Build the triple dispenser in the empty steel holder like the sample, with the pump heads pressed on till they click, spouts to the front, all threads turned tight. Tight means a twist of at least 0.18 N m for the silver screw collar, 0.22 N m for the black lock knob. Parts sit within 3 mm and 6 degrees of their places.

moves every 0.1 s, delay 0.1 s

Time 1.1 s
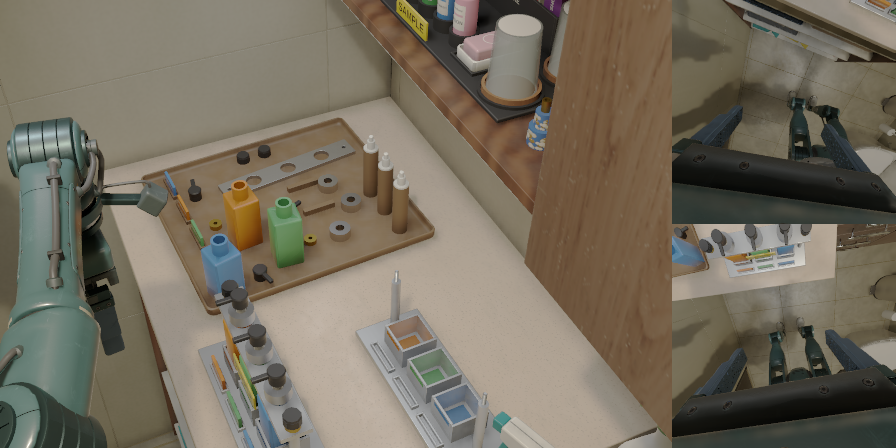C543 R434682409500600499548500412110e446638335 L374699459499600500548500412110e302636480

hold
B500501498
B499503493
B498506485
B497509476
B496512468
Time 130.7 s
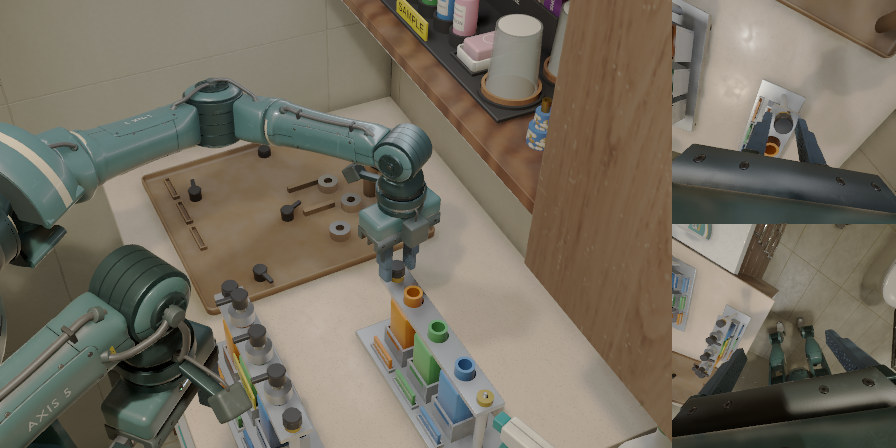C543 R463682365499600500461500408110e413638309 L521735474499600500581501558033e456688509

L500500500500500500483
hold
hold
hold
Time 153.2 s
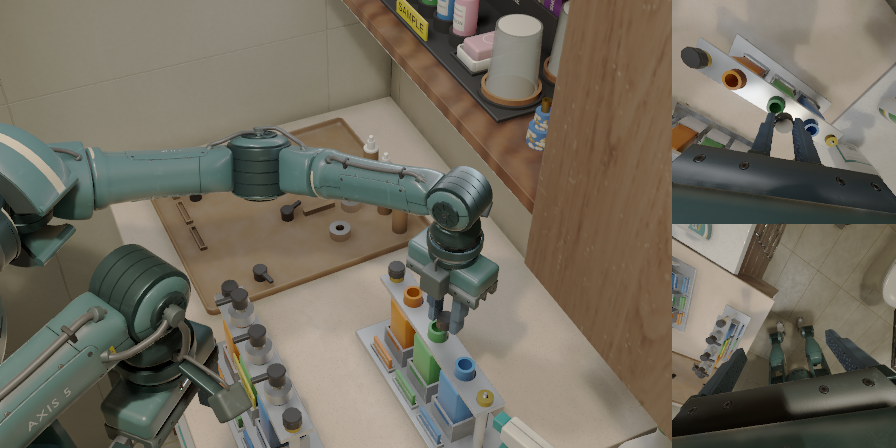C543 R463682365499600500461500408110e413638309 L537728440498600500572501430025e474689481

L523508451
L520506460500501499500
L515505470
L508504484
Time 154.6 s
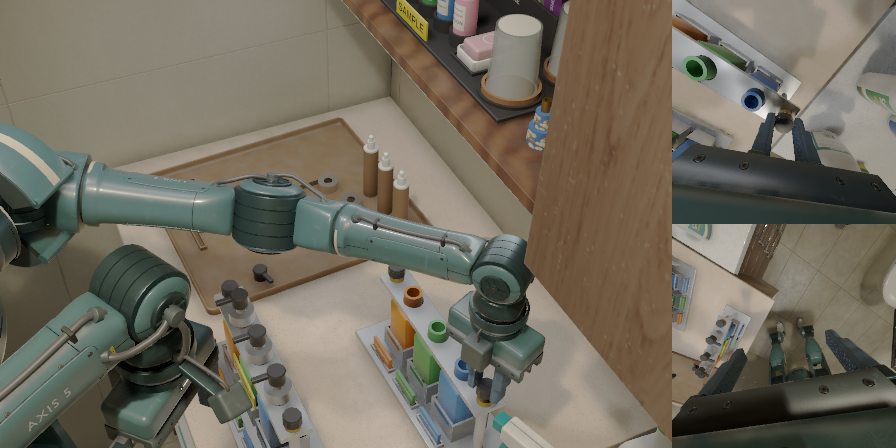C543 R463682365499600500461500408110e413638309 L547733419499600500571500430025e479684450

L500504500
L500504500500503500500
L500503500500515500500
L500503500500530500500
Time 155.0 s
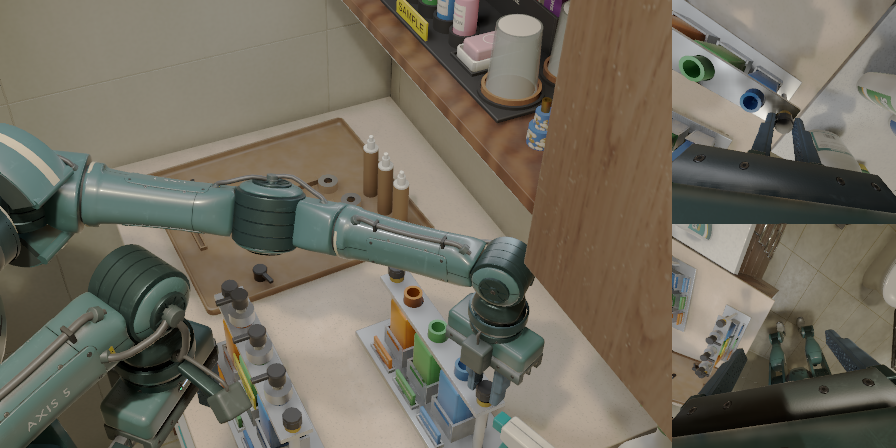C543 R463682364499600500461500408110e413638309 L547734419500600499570500429025e479685450

L500503500500543500500
L500503500500551500500e500498502
L500503500500553500500
L500503500500554500500
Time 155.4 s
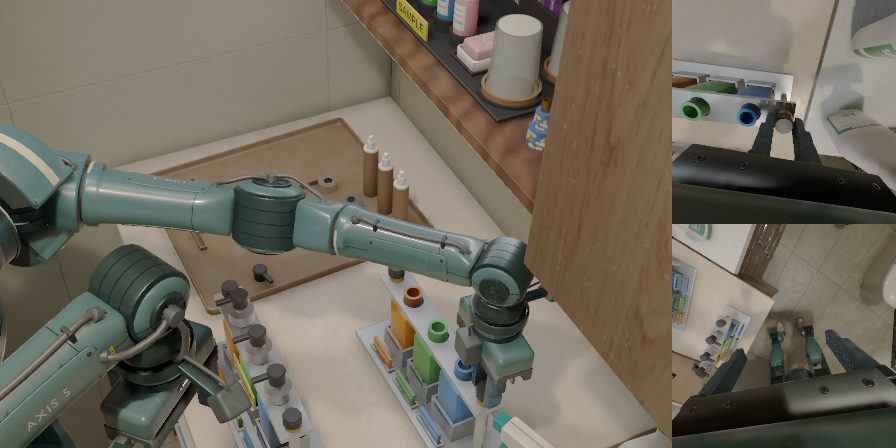C543 R463682365499600500461500408110e413638309 L547734419500600499523500403025e479684451

L500503500500554500500
L501503500500554500500
L501503500500554500500
L501503500500554500500
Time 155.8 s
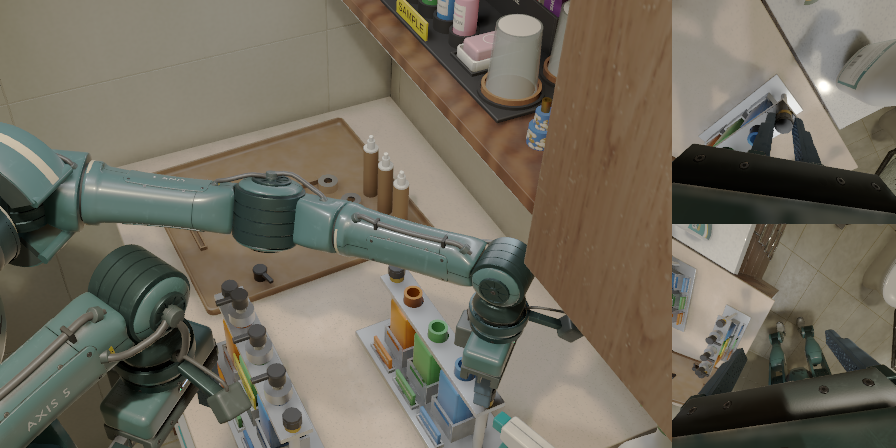C543 R463682365499600500461500408110e413638309 L547734418499600500450499413025e479684450

L501503500500554500500
L501503500500555500500e499496503
L501503500500555500500
L501503500500554500500
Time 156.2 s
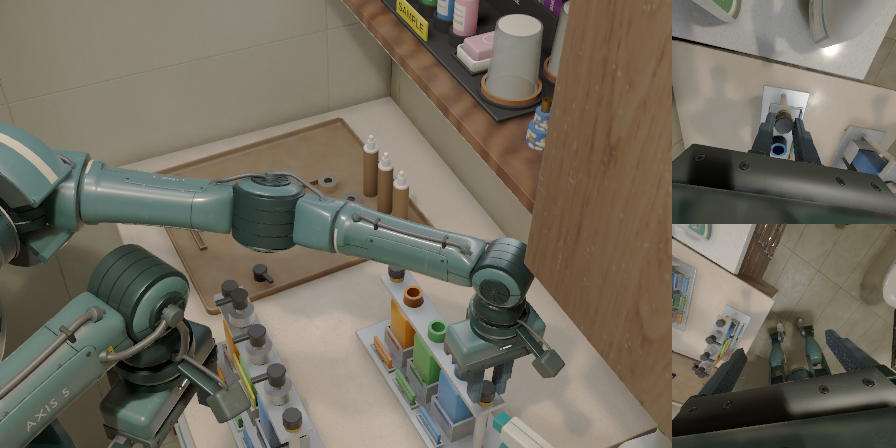C543 R463682365500600500461500408110e413638309 L546734418499600500407499463025e479683450

L501503500500554500500
L501502500500554500500
L501502500500554499500
L501502500499554499500
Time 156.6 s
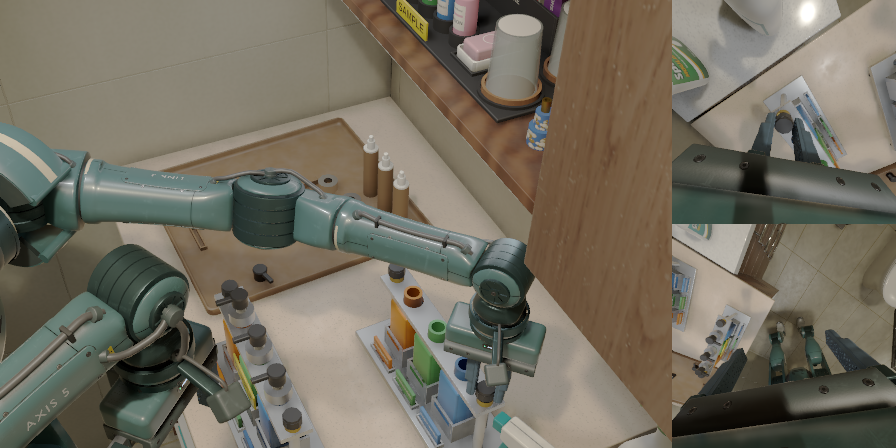C543 R463682365500600500461500408110e413638309 L546734418499600500411499546025e479682450

L501502500499554500500
L501502500500554500500
L501502500500554500500
L501502500499552500500
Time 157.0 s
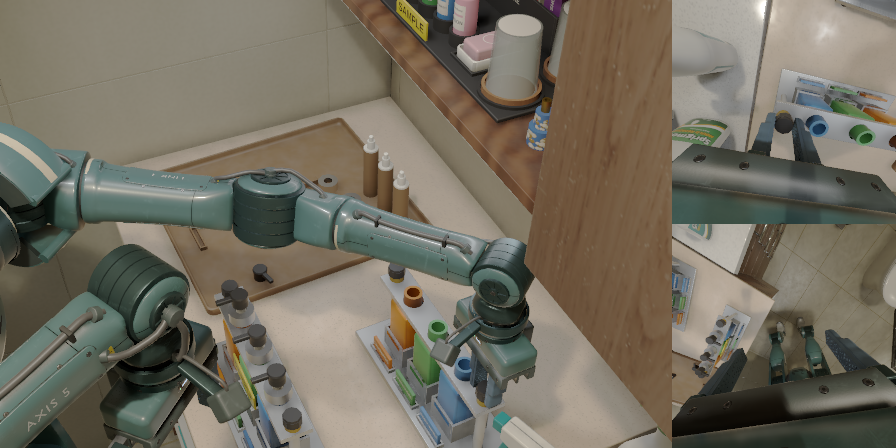C543 R463682364500600500461500408110e413638309 L546734419499600500467500595025e479682451

L501502500500540500500
L501502500500525500500
L501502500499512500500
hold
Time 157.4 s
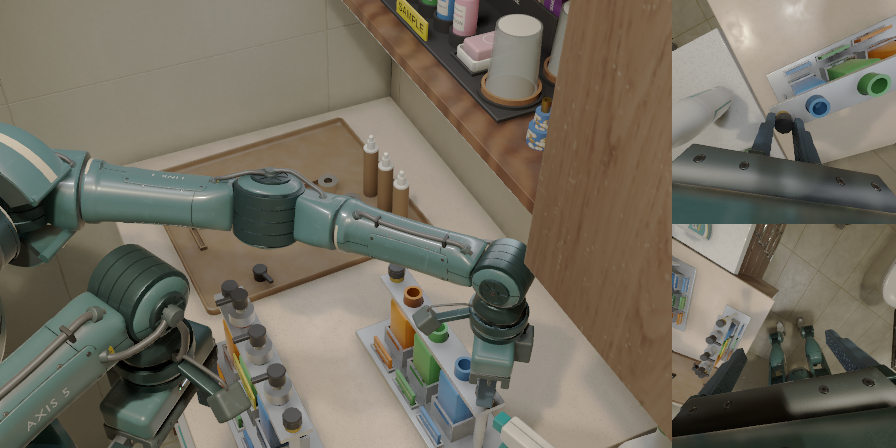C543 R463682365500600500461500408110e413638309 L546734419499600500523500597025e479682451

hold
L501500500
L501499500
L501498500
hold
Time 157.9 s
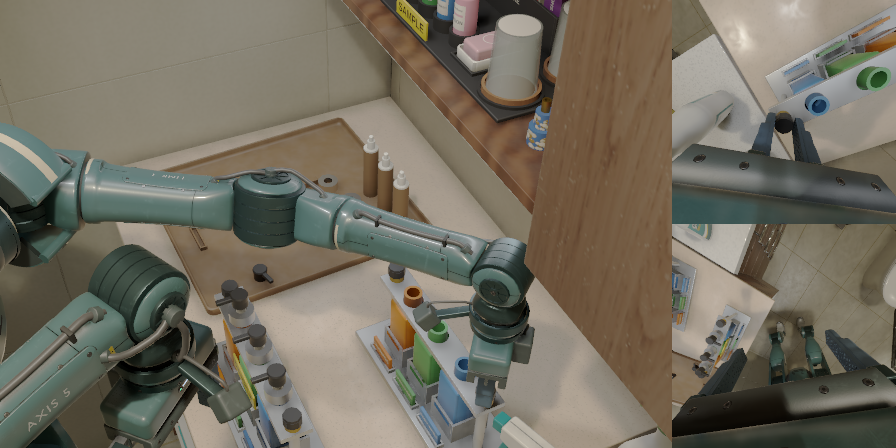C543 R463682365499600500461500408110e413638309 L546734419499600500527501596025e479682451

L501497500
hold
hold
L501499500
L501500500
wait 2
L501500500500500499510
L501500500500500499508
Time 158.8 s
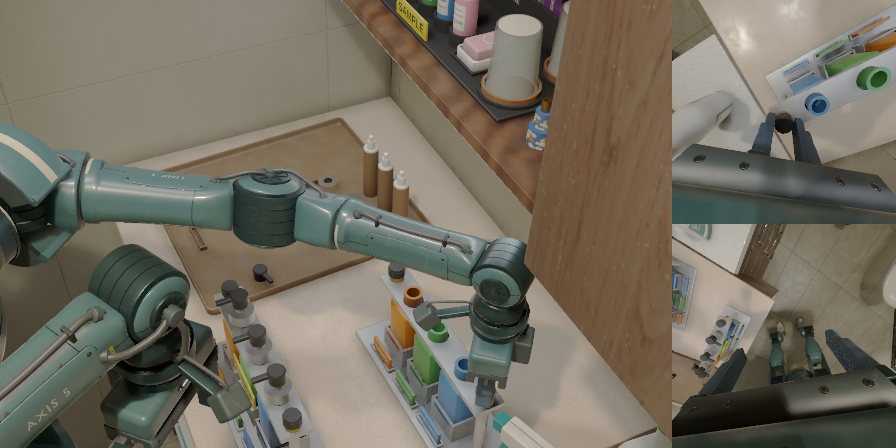C543 R463682365499600500461500408110e413638309 L546734419499600500527501596025e479682451

hold
hold
L500500500500492500500e500497501
L500500500500477500500
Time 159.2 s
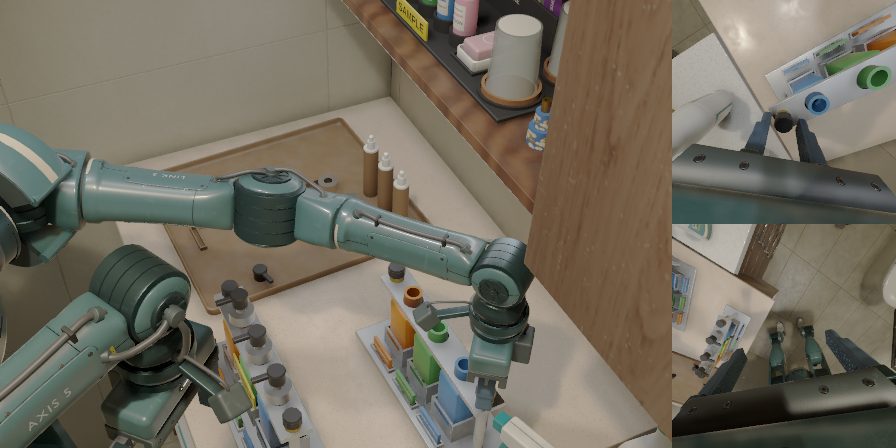C543 R463682365499600500461500408110e413638309 L547734419500600500527500596035e479682452

L500500500500463500500
L500501500500454500500
L500501500500449500500
L500500500500448500500
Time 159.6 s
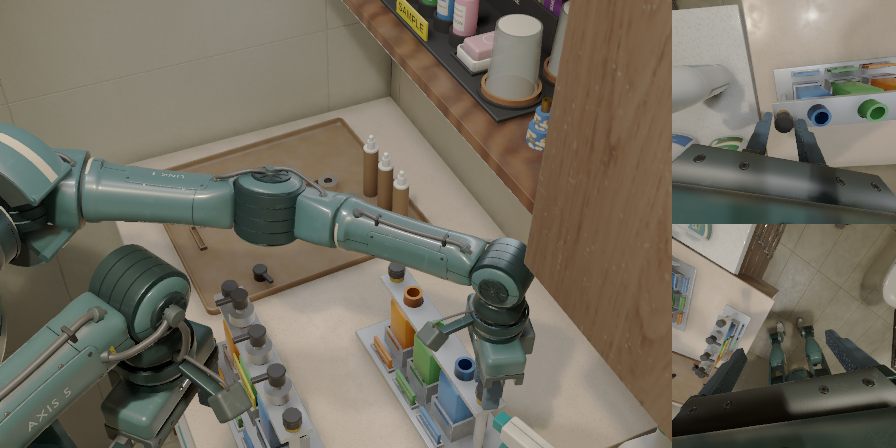C543 R463682365499600500461500408110e413638309 L547734419500600500481500598033e479682452

L500500500500448500500
L500500500500448500500
L499500500500447500500e501498502
L499500500500447500500
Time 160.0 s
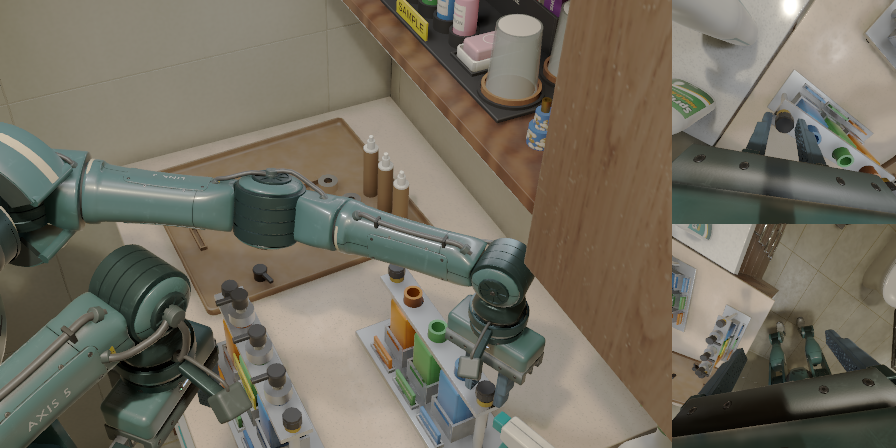C543 R463682365499600500461500408110e413638309 L547734419500600500420500559033e479683451

L500499500500448500500
L500500500499448500500
L500500500500448500500
L500500501500448501500
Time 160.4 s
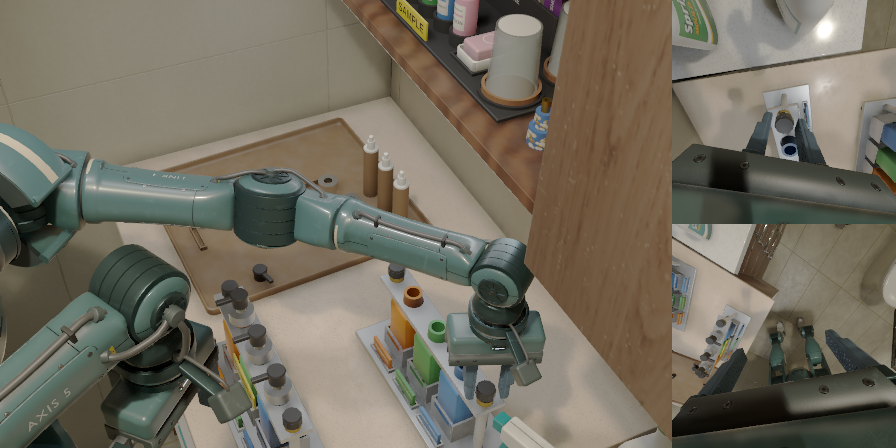C543 R463682364499600500461500408110e413638309 L546734418500600500401500488033e479683452

L500500500500448501500
L500500500500448500500
L500500500500448500500
L499500500500448500500
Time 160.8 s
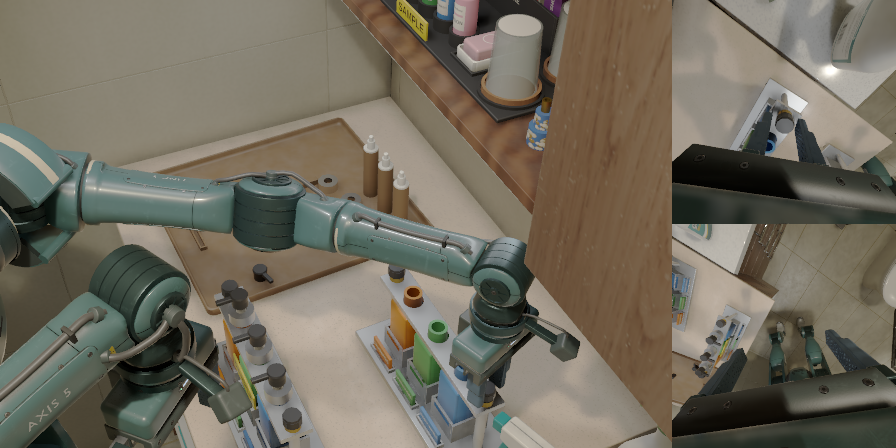C543 R463682364499600500461500408110e413638309 L547734419499600500435499424033e479684451

L499501500500447500500e501499502
L500500500500448500500
L501499500500455500500
L500500500500468500500
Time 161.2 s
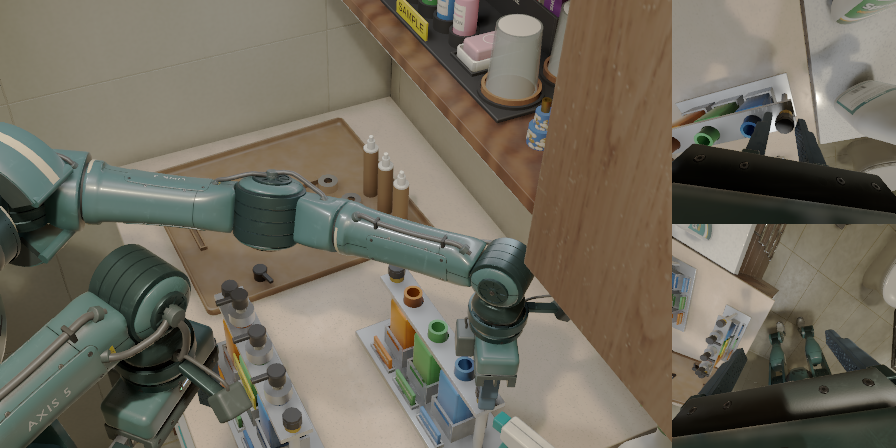C543 R463682365499600500461500408110e413638309 L546734419500600500504500400033e479684451

L500501500500482500500
L500500500
hold
hold
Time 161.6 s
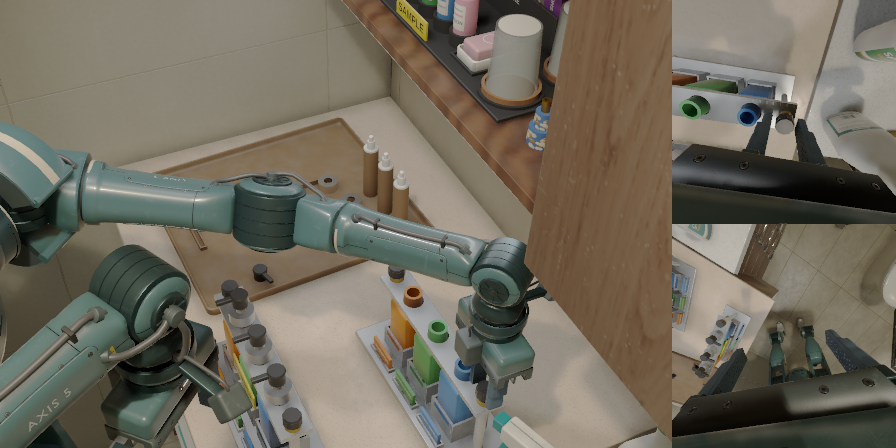C543 R463682365499600500461500408110e413638309 L546734419499600499535500406033e479684451

L500500500500500500483
hold
hold
hold
